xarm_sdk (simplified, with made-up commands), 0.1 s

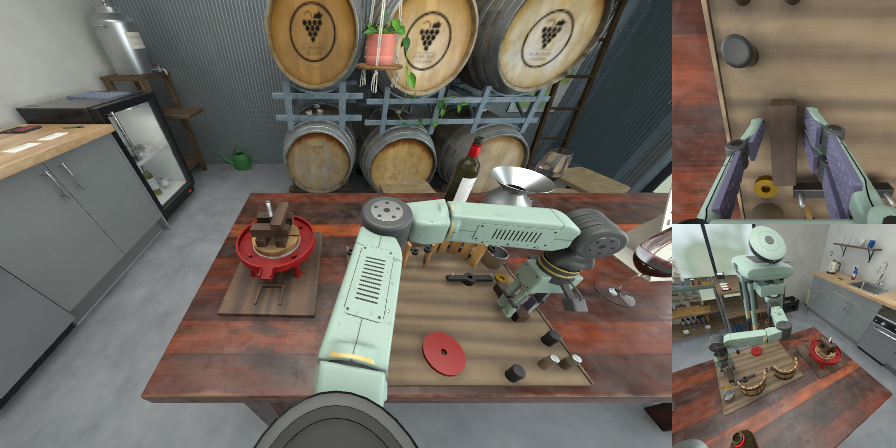R 538 -455 38, 0 0 -100, 2 100 0, 43. Base. Head 0 40. Camera 241 0 556, 77 0 -64, 0 -100 0
arm.set_servo_cartesian([538.4, -455.2, 38.1, -180.0, -0.1, 178.8])
arm.set_gripper_position(307)
base.move(0.0, 0.0, 0.0)
head.move(0.0, 40.0)

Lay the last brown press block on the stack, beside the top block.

arm.set_servo_cartesian([538.4, -455.0, 38.1, -180.0, -0.1, 178.9])
arm.set_gripper_position(115)
